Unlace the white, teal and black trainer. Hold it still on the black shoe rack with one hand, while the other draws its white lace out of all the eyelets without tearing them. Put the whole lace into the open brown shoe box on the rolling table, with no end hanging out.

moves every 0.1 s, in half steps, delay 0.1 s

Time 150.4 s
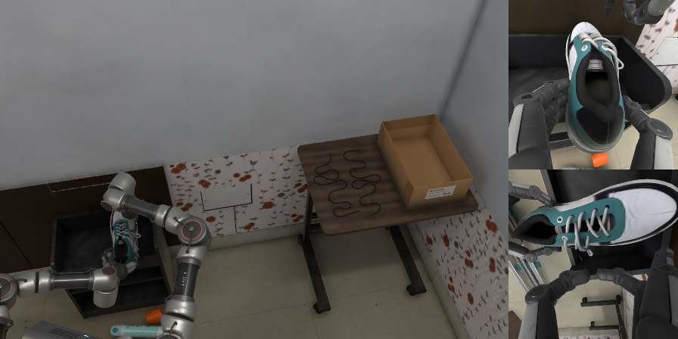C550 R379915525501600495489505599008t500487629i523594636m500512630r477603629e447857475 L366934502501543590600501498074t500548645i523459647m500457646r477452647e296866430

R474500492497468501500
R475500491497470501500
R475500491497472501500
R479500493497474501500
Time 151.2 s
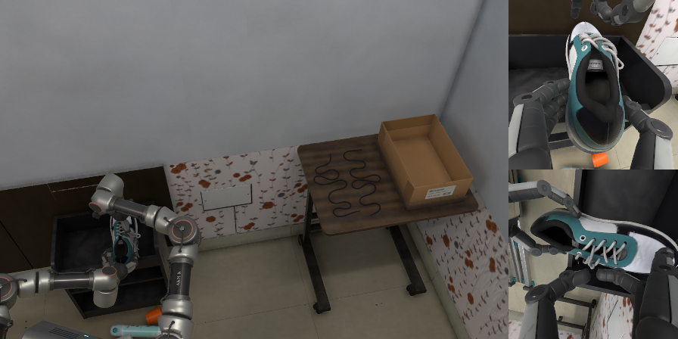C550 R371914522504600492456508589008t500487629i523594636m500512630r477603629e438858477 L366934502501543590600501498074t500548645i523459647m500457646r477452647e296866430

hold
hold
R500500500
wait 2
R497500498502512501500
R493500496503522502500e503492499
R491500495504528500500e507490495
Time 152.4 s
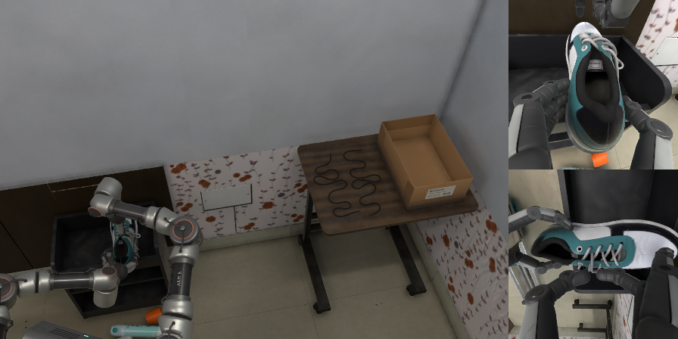C550 R367916520501600496481504598008t500487629i523594636m500512630r477603629e439857476 L366934502501543590600501498074t500548645i523459646m500457646r477452647e296866430

R493520496
R498520499
R498518499
R500512500
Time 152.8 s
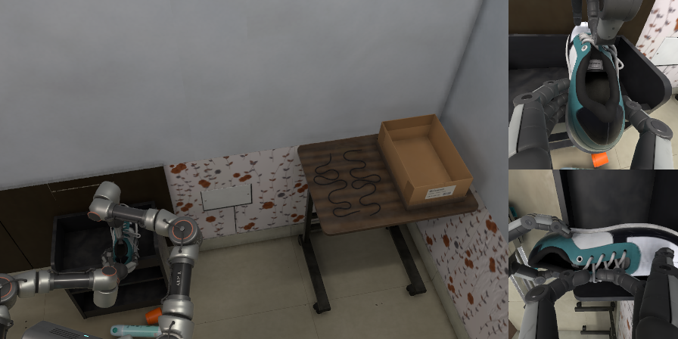C550 R366919519501600496482504598008t500487628i523594636m500512630r477603629e439859477 L366934502501543590600501498074t500548645i523459647m500457646r477452647e296866430

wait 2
Rt500499502
Rt500502502i500508493m500497500
Rt500503501m500495500
Rt500503501
Rt500503501m500495500
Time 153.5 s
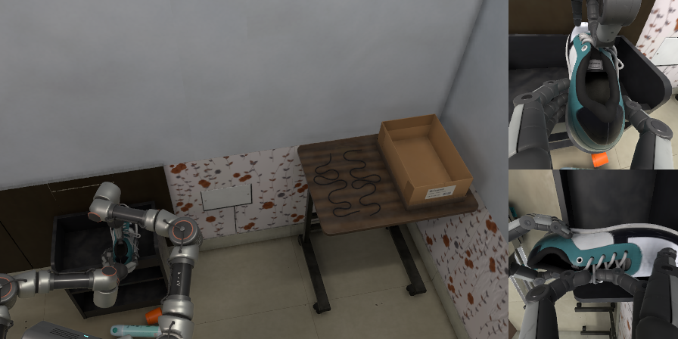C550 R366920519501600496482504598004t500488628i523597634m500510631r477603629e439859477 L366934502501543590600501498074t500548645i523459647m500457646r477452647e296866430

Rm500495500
Rt500502502m500495500
Rt500498501m500499499
Rt500501500i500503498m500496498r500499501
Rt500502499i500499501m500494496r500495504
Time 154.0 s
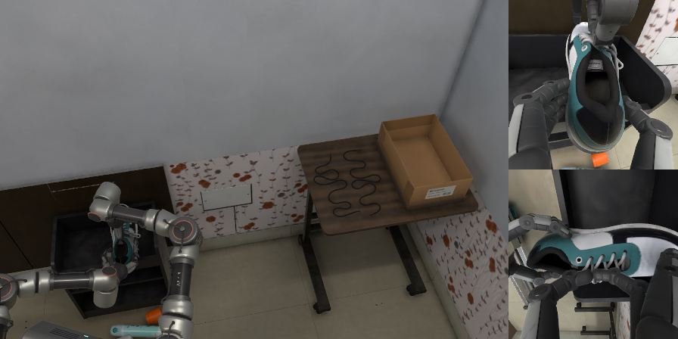C550 R366920519501600497482503598000t500490628i523599632m500507631r477603629e439859477 L366934502501543590600501498074t500548645i523459646m500457646r477452647e296866430

Ri500496503r500493506
Ri500494505r500493505
Ri500494505r500494505
Ri500494504r500494505
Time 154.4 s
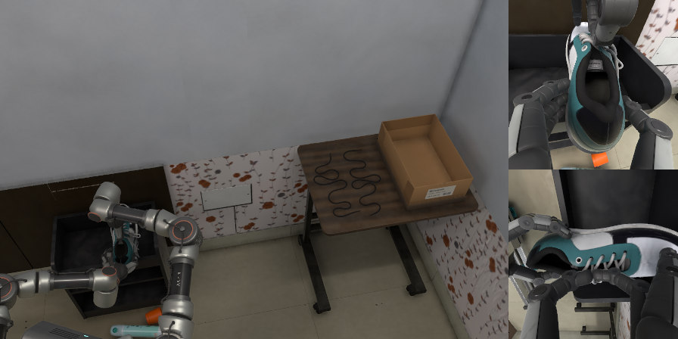C550 R366920519501600497482503598000t500490628i523596635m500506631r477596635e439859477 L366934502501543590600501498074t500548645i523459647m500457646r477452647e296866430

Ri500497502r500493504
R504502500t500504499i500498501m500491495r500497502
R511496501t500506497i500496503m500487492r500498502
R519490504i500494504r500494503
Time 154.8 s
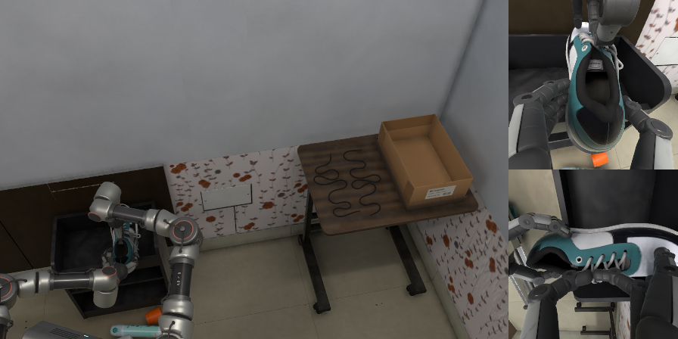C550 R367919519501600496482504598000t500491628i523591638m500506631r477590639e439859477 L366934502501543590600501498074t500548645i523459647m500457646r477452647e296866430

R525488505r500496503
R534488505t500507496i500499501r500499500
R548488509i500499500
R558488512e544490491
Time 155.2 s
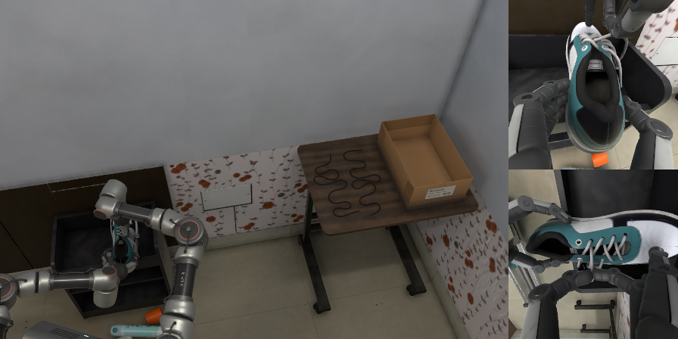C550 R373917520501600497482503598000t500491628i523587641m500506631r477585643e444858476 L366934502501543590600501498074t500548645i523459647m500457646r477452647e296866430

R561488514
R561486514i500497502
R562488512i500495502
R562488512i500496502
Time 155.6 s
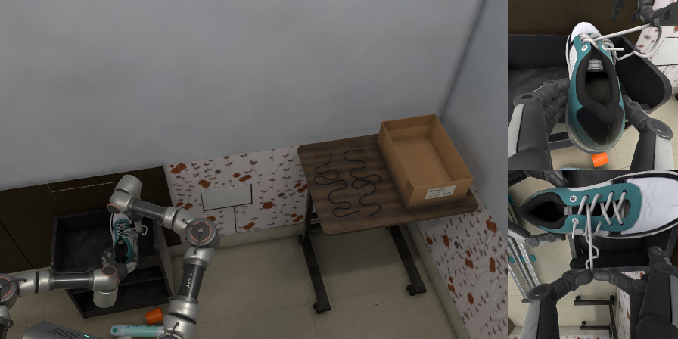C550 R387914523500600497482503598000t500491628i523585642m500506631r477584643e454857474 L366934502501543590600501498074t500548645i523459647m500457646r477452647e296866430

R564488513
R566486514t500507496i500497501m500487491
R564486513e536492486
R556488511
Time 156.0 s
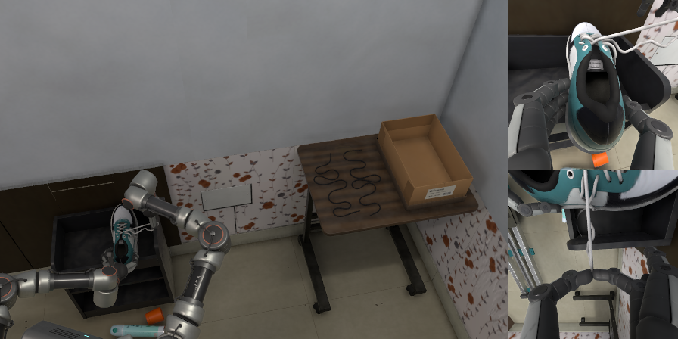C550 R401911526500600496482504598000t500491628i523580644m500506631r477584643e463858471 L366934502502543590600501498074t500548645i523459647m500457646r477452647e296866430

R543492508
R527496506i500499500
R510498503
R500500500501500498500
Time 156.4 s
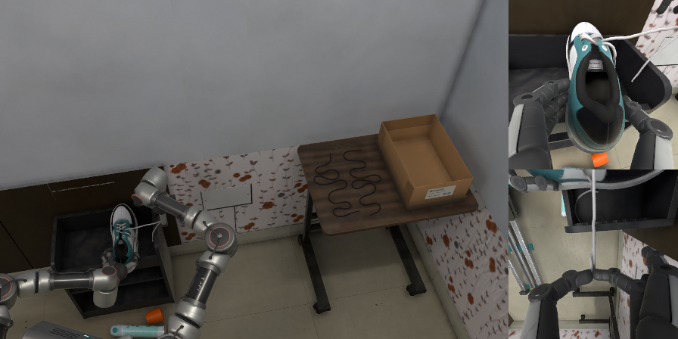C550 R409910527500600496482504598000t500491628i523577645m500506631r477584643e469857469 L366934502501543590600501498074t500548645i523459646m500457646r477452647e296866430

hold
R500500500
hold
Rt500506497i500502499m500488492r500508495
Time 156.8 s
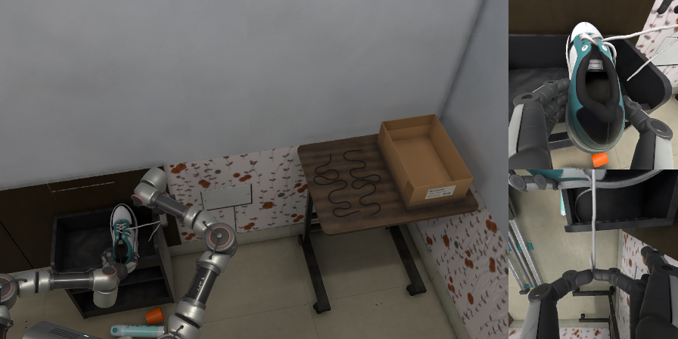C550 R409910527501600497482503598000t500491628i523577645m500506631r477584643e469857469 L366934502501543590600501498074t500548645i523459646m500457646r477452647e296866430

Rt500502498i500511495m500494495r500506496
Rt500498500i500516492m500503498r500512492
Rt500496500i500519488m500506499r500514489
Rt500495501i500515490m500507500
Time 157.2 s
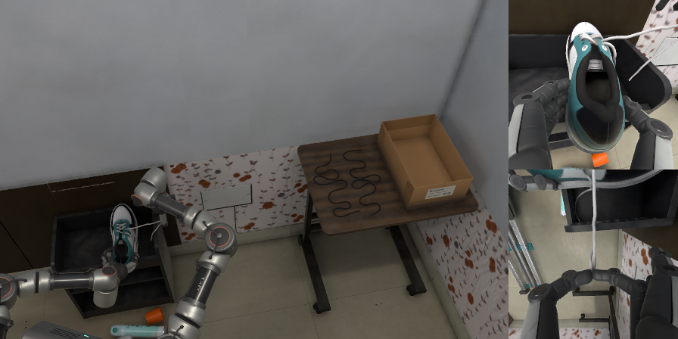C550 R409910527501600497482503598000t500490628i523589639m500506630r477592638e469857469 L366934502501543590600501498074t500548645i523459646m500457646r477452647e296866430

Rt500497501i500511491m500505501r500507494
Rr500504497
hold
hold
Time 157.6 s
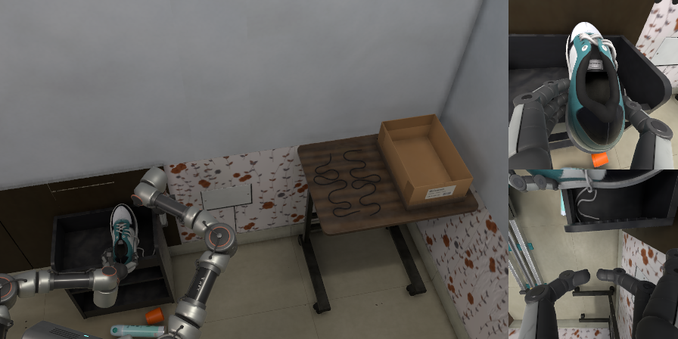C550 R409910527501600497482503598008t500487629i523602630m500512630r477602629e469857469 L366934502501543590600501498074t500548645i523459646m500457646r477452647e296866430

hold
R491502500
R475504500497496501500r500502498
R454508500497490501500
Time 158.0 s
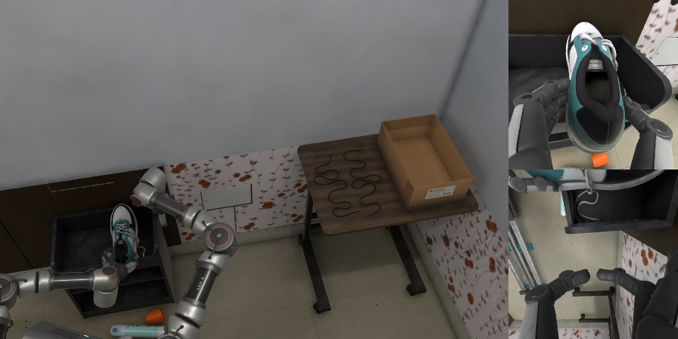C550 R407910527501600497481504598008t500486629i523603629m500512630r477601631e468857469 L366934502501543590600501498074t500548645i523459646m500457646r477452647e296866430

R432510498498484499500
R416512499498482499500
R409514499497482498500e422498520
R409514499496482500500e419498517
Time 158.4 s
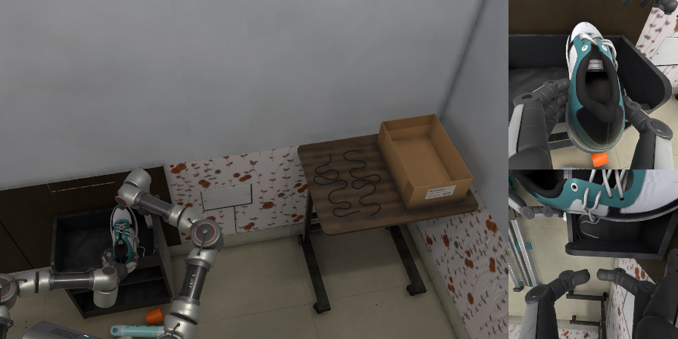C550 R392912527502600495470506595008t500486629i523603629m500512630r477601631e457858473 L366934502501543590600501498074t500548645i523459646m500457646r477452647e296866430

R411514498497482501500e420504515
R424512496497484501500e430506511
R444508498498488499500
R466506499500492500500 Lm500514500
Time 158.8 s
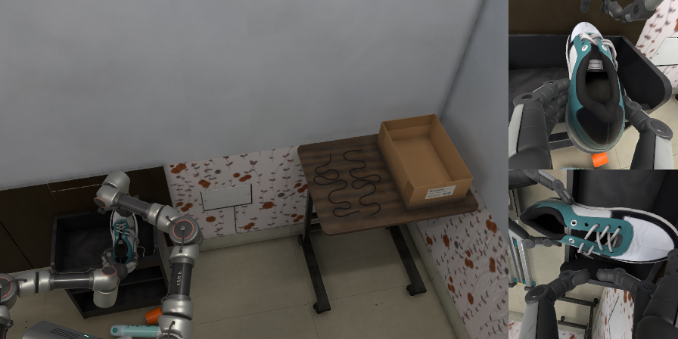C550 R374915526504600492458509590008t500486629i523603629m500512630r477601631e440858476 L366934502501543590600501498074t500548645i523459646m500457646r477452647e296866430

R487504499
hold
hold
hold
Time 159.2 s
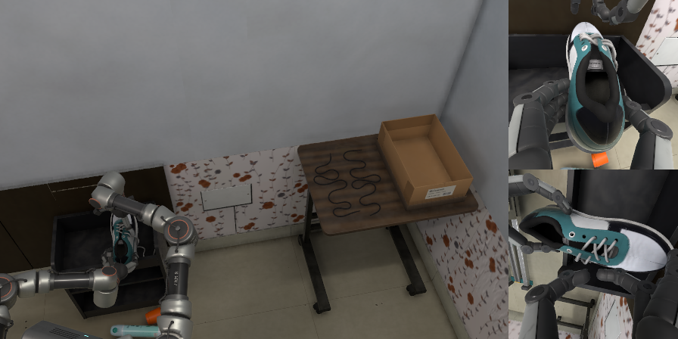C550 R371915526504600492456509589008t500486629i523603629m500512630r477601631e435858477 L366934502501543590600501498074t500548645i523459646m500456647r477452647e296866430

R491504500500490500500
R481508496500480500500
R480512495500476500500
R482514495500478500500
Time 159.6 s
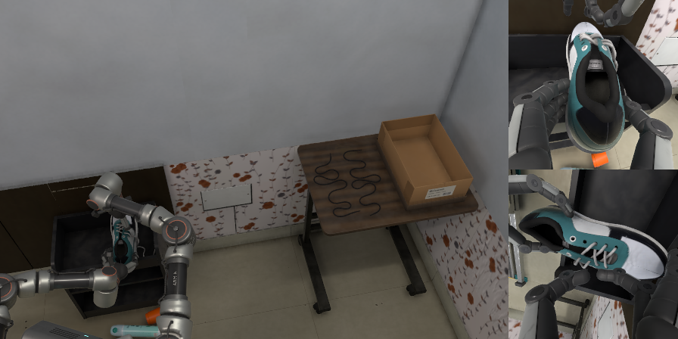C550 R368917525505600493445509583008t500486629i523603629m500512630r477601631e433860477 L366934502501543590600501498074t500548645i523459646m500456647r477452647e296866430

R489516496500486500500
R495516497
R498516499
R500516500
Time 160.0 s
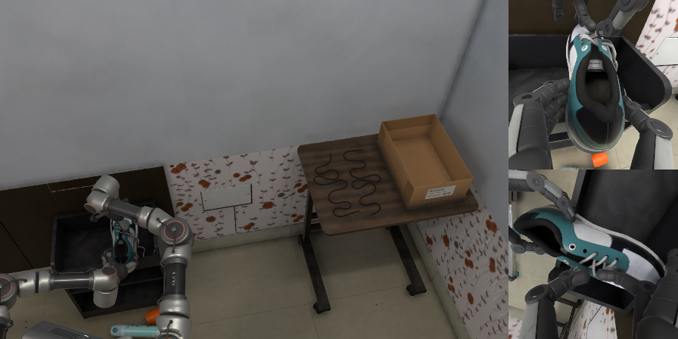C550 R366920525505600493440509580008t500486629i523603629m500512630r477601631e432861477 L366934502501543590600501498074t500548645i523459646m500456647r477452647e296866430

R503510499r500502499
R503508499r500502498
Rr500502498
Rr500501499
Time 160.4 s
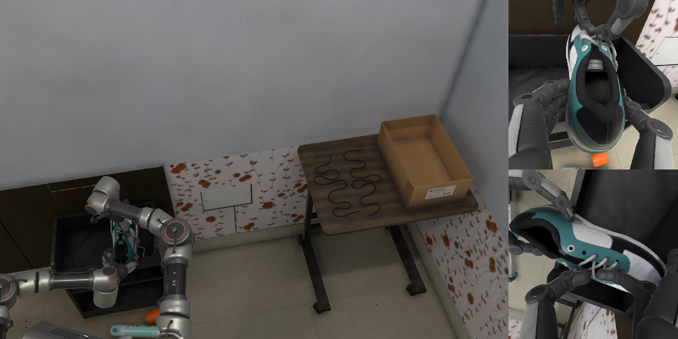C550 R366921525505600493440508580008t500487628i523603629m500512630r477603629e432862477 L366934502501543590600501498074t500548645i523459646m500456647r477452647e296866430

hold
Rt500498502
Rt500503501m500495500r500499501
hold
Rt500503501m500495500
Rt500503501m500495500
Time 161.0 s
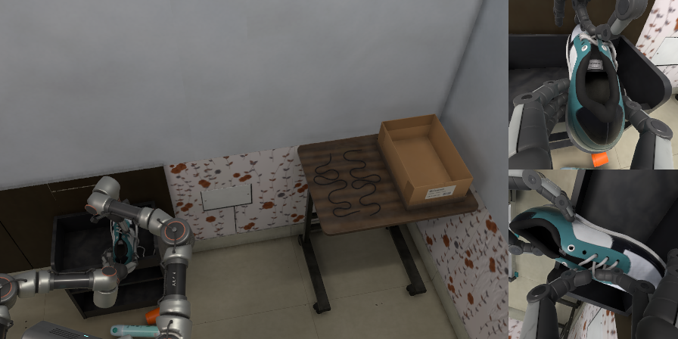C550 R366921525505600493440508580002t500490628i523603629m500509631r477603628e432862477 L366934502501543590600501498074t500548645i523459646m500456647r477452647e296866430

Rm500495500
Rt500503501m500495500
Rt500499501m500498499
Rt500501499i500497502m500495496r500497502
Rt500503499i500495505m500493496r500494505
Rt500503499i500494505r500494505
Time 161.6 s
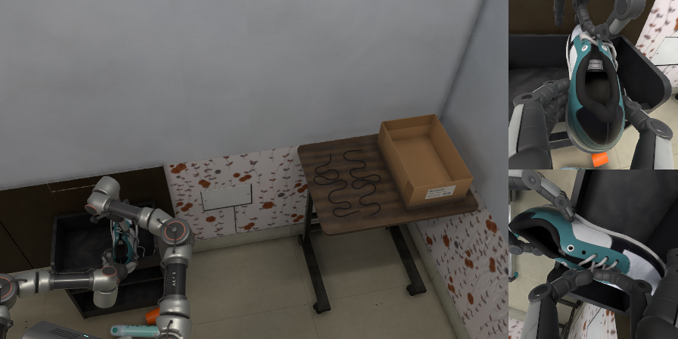C550 R366921525505600493440508580000t500491628i523601630m500507631r477602629e432862477 L366934502501543590600501498074t500548645i523459646m500456647r477452647e296866430

Ri500494505r500494505
Ri500494505r500494505
Ri500493505r500494505
Ri500493505r500494505
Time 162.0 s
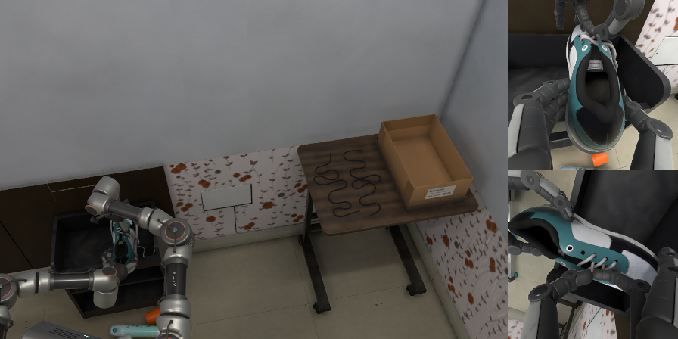C550 R366921525505600494440508580000t500491628i523595636m500506632r477600631e432862477 L366935502501543590600501498074t500548645i523459646m500457647r477452647e296866430

Ri500496503r500494505
Ri500496503
R507500504i500497502r500494505
R513496505i500500499
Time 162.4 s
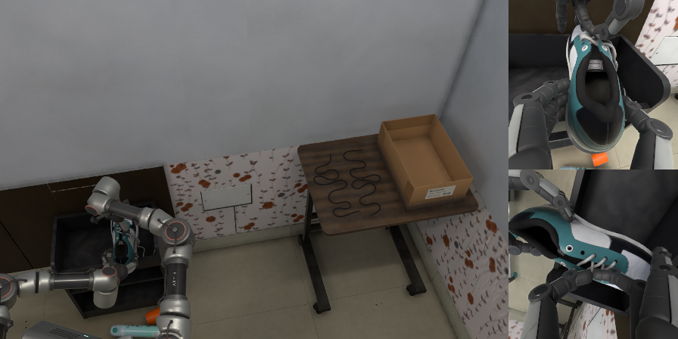C550 R366921525505600494440508580000t500491629i523589640m500506631r477600632e433862477 L366935502501543590600501498074t500548645i523459646m500457647r477452647e296866430

R516496509r500494505
R515496511i500500499r500493505
R513502514i500495503r500493505
R511506513i500494504
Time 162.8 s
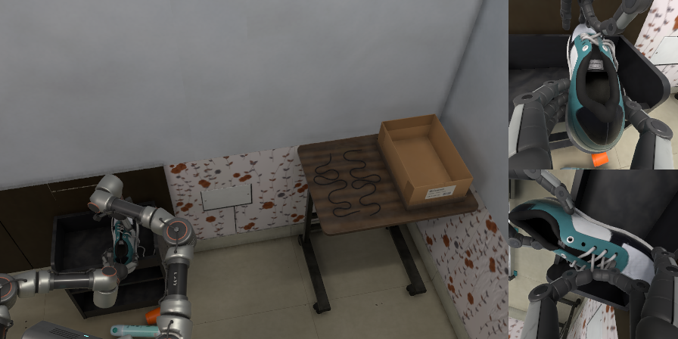C550 R369919527505600494440508579000t500490629i523587640m500506631r477596635e434862477 L366934502502543590600501497074t500548645i523459647m500457647r477452647e296866430

R507506508i500495503r500493505
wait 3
Ri500502499m500495496r500495503
Rt500500499i500510494m500500498r500499500
Rt500497500i500513492m500504499r500503497
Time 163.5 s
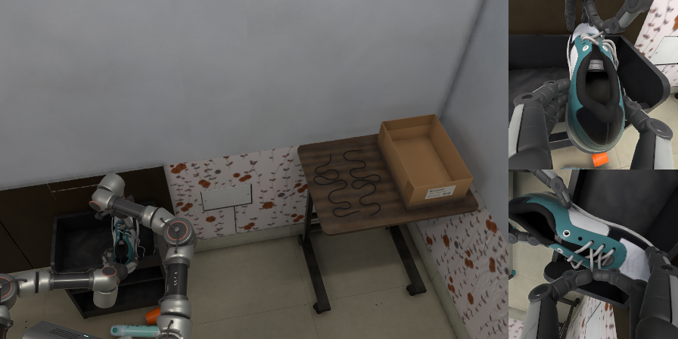C550 R370919528504600494440507579000t500490629i523583643m500506631r477596635e434862477 L366934502502543590600501497074t500548645i523460647m500457647r477452647e296866430

Rt500496500i500513491m500506500r500506495
Ri500513490r500506495
Rr500505496
Rr500502498
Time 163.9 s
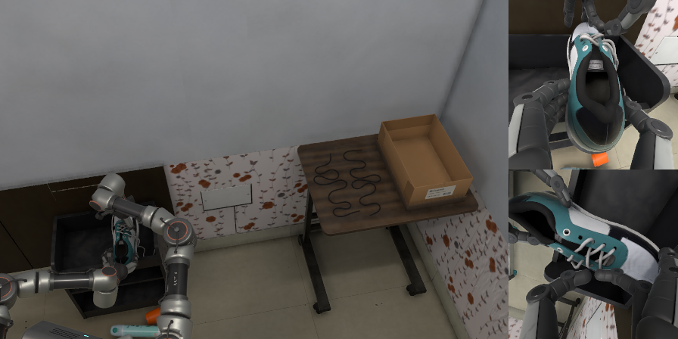C550 R370920528505600493440508580006t500487629i523599632m500511631r477602629e434862477 L366934502502543590600501497074t500548645i523459647m500457647r477453647e296866430

hold
Rr500499501
hold
hold
R497492496500510500500e498488499
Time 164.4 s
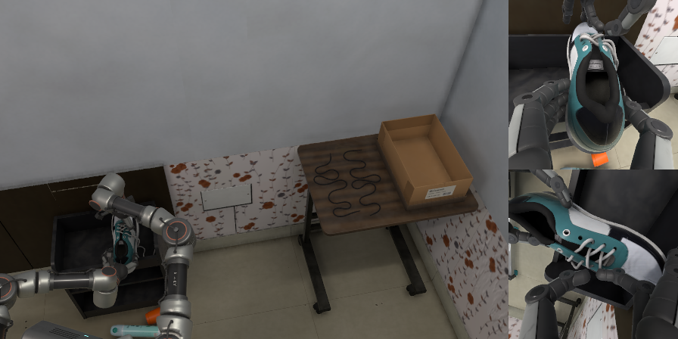C550 R370920528505600493440509580007t500487629i523602629m500512631r477603629e433862477 L366935502502543590600501497074t500548645i523459647m500457647r477453647e296866430

R493484492500520500500
R491480488500526500500
R491482488500526500500
R489494487500518500500
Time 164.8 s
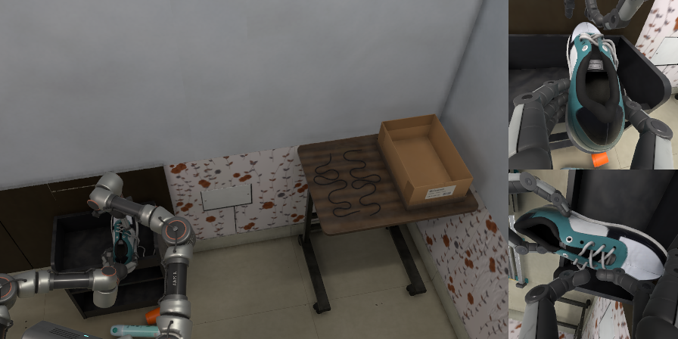C550 R369917526504600492453509588008t500487629i523602629m500512631r477603629e433860477 L366934502502543590600501498074t500548645i523459647m500457647r477452647e296866430

R486508483500508500500
R489516487
R496518495
R499518497
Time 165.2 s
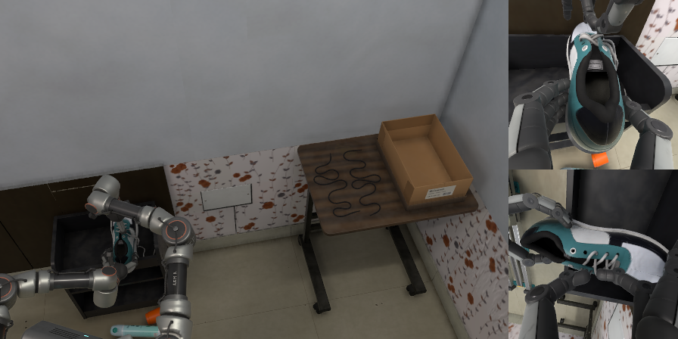C550 R366918523504600492458508591008t500487629i523603629m500512631r477603629e433860477 L366934502501543590600501498074t500548645i523459647m500457647r477452647e296866430

R501518498
hold
hold
hold
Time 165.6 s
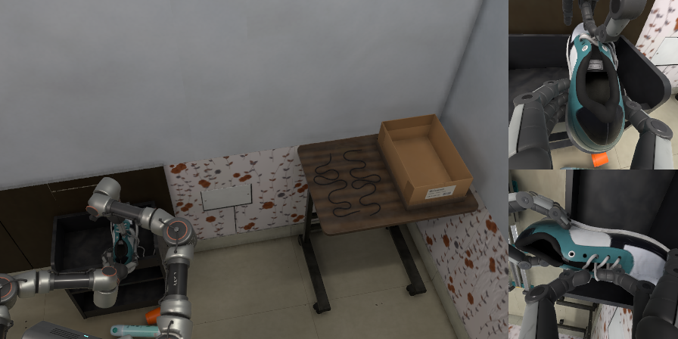C550 R366920523504600493458508591007t500487628i523603629m500512631r477603629e434861477 L366934502501543590600501498074t500548645i523459647m500457647r477452647e296866430

Rt500499501
Rt500502501m500496500
Rt500504501m500494500
hold
Rt500504501m500494500
Rt500503501m500494500
Rt500503500m500494499
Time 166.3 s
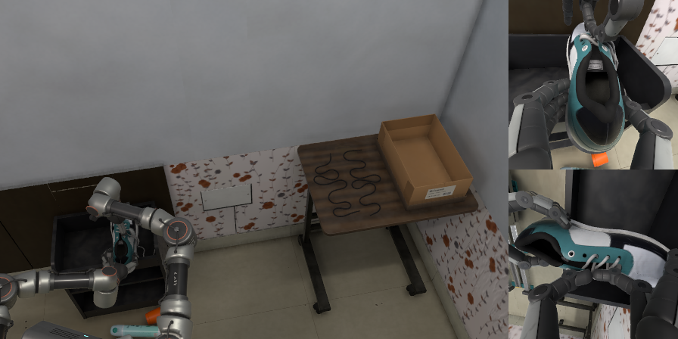C550 R366920523504600493458508591000t500490628i523603629m500507631r477603629e434861477 L366934502501543590600501498074t500548645i523459647m500457647r477452647e296866430

R500508500t500502500m500498499
Rt500502498i500499501m500495496r500498502
Rt500503498i500494505m500492495r500494505
hold
R505504503i500494505r500494505
R511498504i500494505r500494505
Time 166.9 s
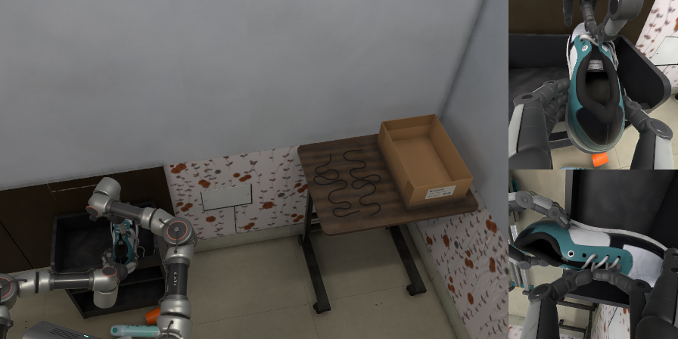C550 R366920523503600493458508591000t500490629i523599633m500506632r477602630e434861477 L366935502501543590600501498074t500548645i523459647m500457647r477452647e296866430

R517494507i500494505r500494505
R517492510i500493505r500494505
R516494512t500503499i500498502m500494497r500494505
R514498515t500502499i500502499m500495497r500494504
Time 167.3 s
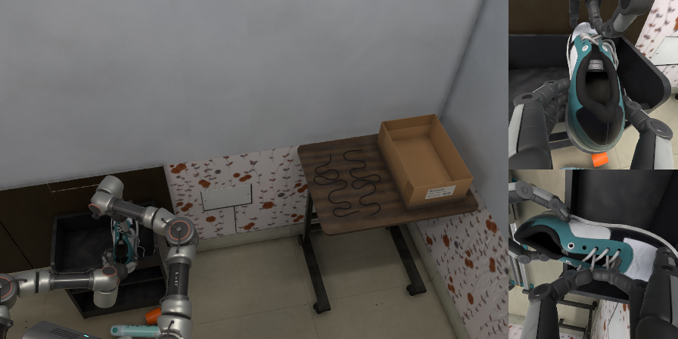C550 R369919524503600493458508590000t500490629i523592638m500506632r477597634e436861477 L366934502501543590600501498074t500548645i523459647m500457647r477452647e296866430

R513500519i500502498r500498502
R510504519i500503498r500501499
R508504514i500503498r500500499e496496500
R505504507r500500499
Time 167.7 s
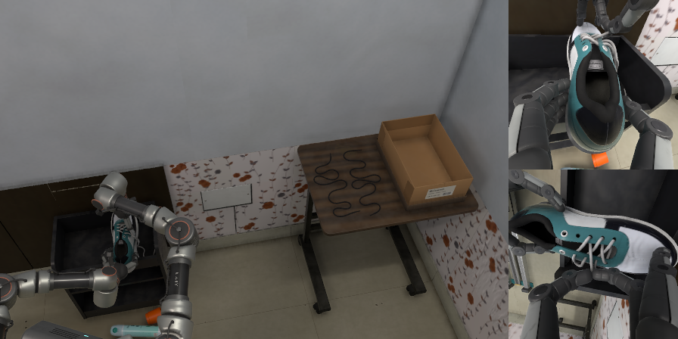C550 R372919528503600492458508590000t500490629i523592638m500505632r477593637e436861477 L366934502501543590600501498074t500548645i523459647m500457647r477452647e296866430

Rr500498501
Rt500503498m500494496r500498501
Ri500499500r500497502
Ri500499501r500496503
Ri500501499
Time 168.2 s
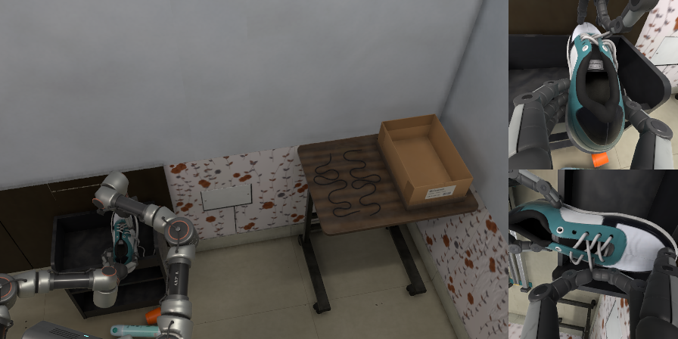C550 R373919529503600493458508590000t500490629i523595636m500505632r477590638e436860477 L366934502502543590600501498074t500548645i523459647m500457647r477452647e296866430

Rt500501499m500498497r500503498
Rt500498499i500506495m500503498r500510493
Rt500496500m500507499r500513491
Rt500496500i500506495m500507500r500511492
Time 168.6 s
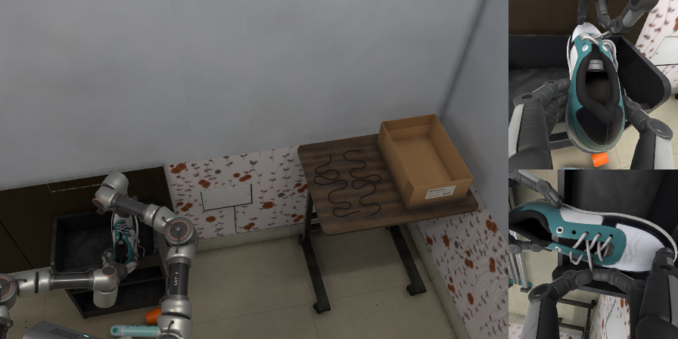C550 R373919529503600493458508590000t500490629i523595636m500506631r477592638e436860477 L366934502502543590600501498074t500548645i523459647m500457647r477452647e296866430

Ri500505496
Ri500505496m500502500
Ri500504496
hold
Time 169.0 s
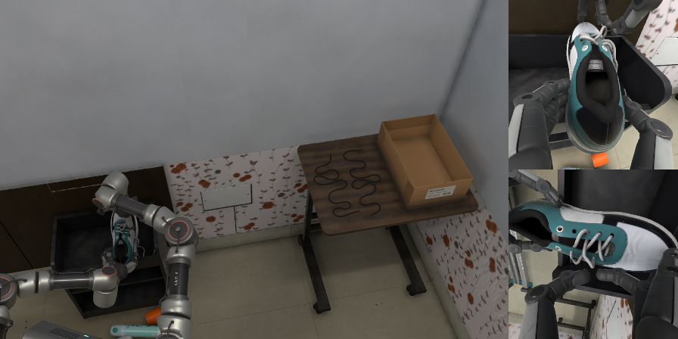C550 R373919529504600492458508590008t500486629i523601631m500512631r477602630e435860477 L366934502501543590600501498074t500548645i523459647m500457647r477452647e296866430

Ri500502498r500501499
Ri500504496
Ri500504496
R500500500
hold
R500496500500502500500
R497484498500506500500 Li500512499m500515498r500514500
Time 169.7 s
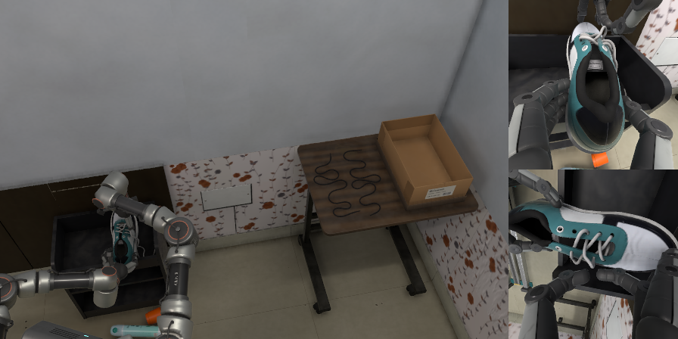C550 R373919529504600492458508590008t500486629i523600631m500512630r477601630e435860477 L366934502501543590600501498074t500548645i523459647m500457647r477452647e296866430

R492472493500512500500
R480478482500510500500
R469492473500506500500
R473506478
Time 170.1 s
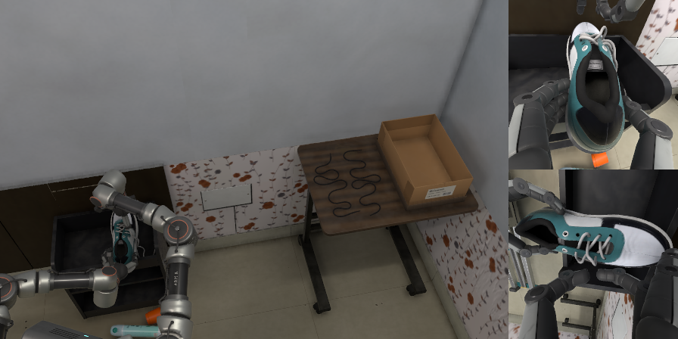C550 R371915527503600492464508593008t500486629i523600632m500512630r477601630e435858477 L366934502501543590600501498074t500548645i523459647m500457647r477452647e296866430

R483514486
R492520493
R497520496
R501520498
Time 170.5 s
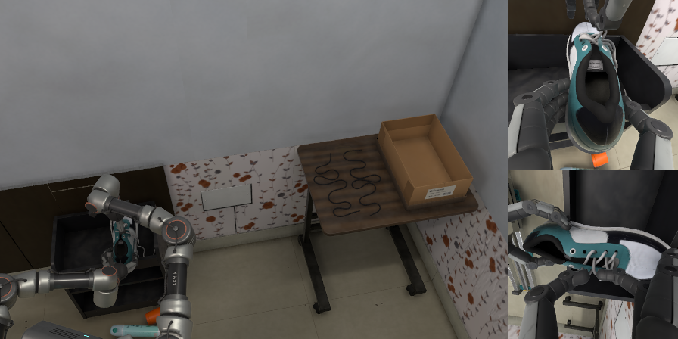C550 R366917523503600492465508593008t500486629i523600632m500512630r477601630e434859477 L366934502501543590600501498074t500548645i523459647m500457647r477452647e296866430

R501520498
R500514500
Rr500502499
hold
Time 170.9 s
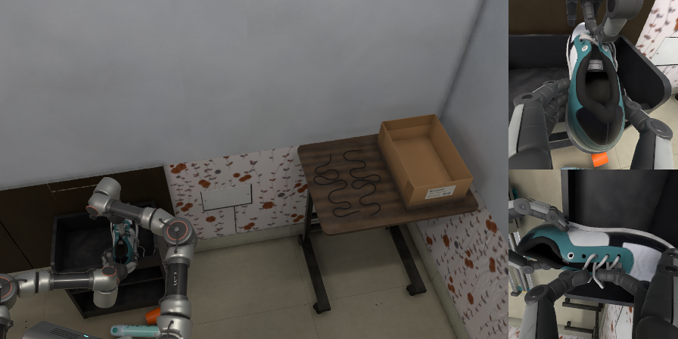C550 R366920523503600493465508593008t500486628i523600632m500512630r477602630e434861477 L366934502501543590600501498074t500548645i523459647m500457647r477452647e296866430

Rt500500501r500502498
Rr500500499
Rt500503501i500503498m500496500r500499501
Rt500504501m500495500r500499501
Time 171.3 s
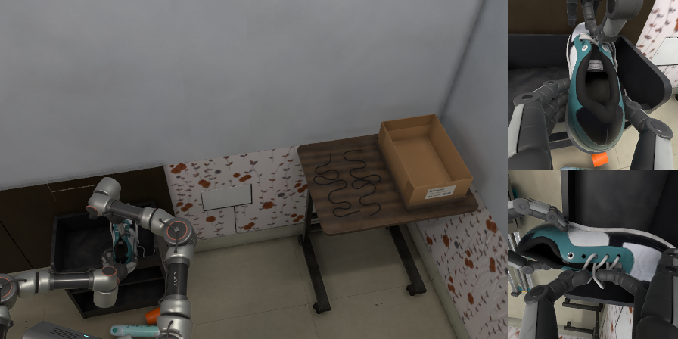C550 R366920523503600492465508593008t500487628i523600631m500512630r477603628e434861477 L366934502501543590600501499074t500548645i523459647m500457647r477452647e296866430

hold
Rt500503501m500495500
Rt500503501m500495500
Rm500495500
Rt500499501m500499499
Rt500501499i500498501m500495497r500498502
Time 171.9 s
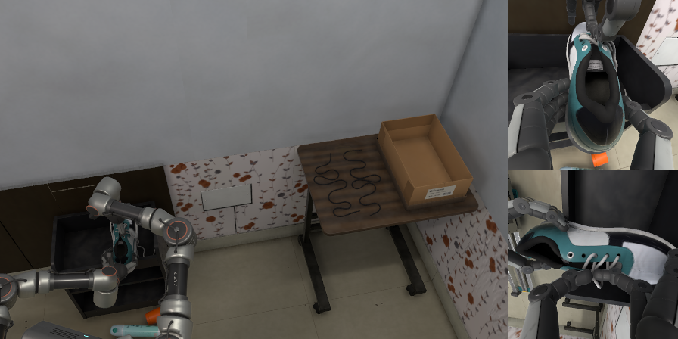C550 R366920523503600492465508593000t500490629i523602629m500507632r477603628e434861477 L366934502501543590600501499074t500548645i523459647m500457647r477452647e296866430

Rt500503498i500494505m500493495r500494505
Ri500494505m500493496
Ri500494505r500494505
Ri500494505r500494505
Ri500493505r500494505
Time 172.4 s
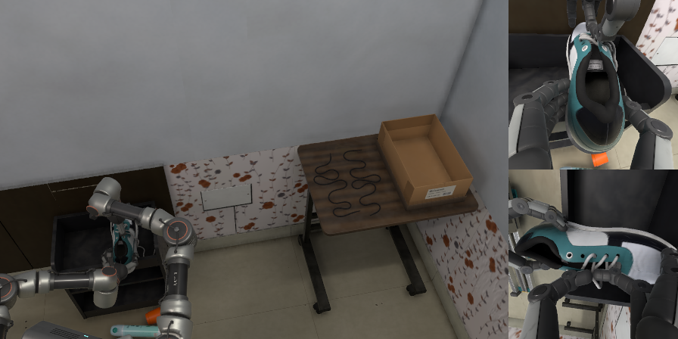C550 R366920523503600493465508594000t500490628i523597634m500507631r477601630e434861477 L366935502501543590600501499074t500548645i523459647m500457647r477452647e296866430

Ri500493504r500494505
Ri500494504r500494505
Ri500494504
R507502499i500493504r500494505
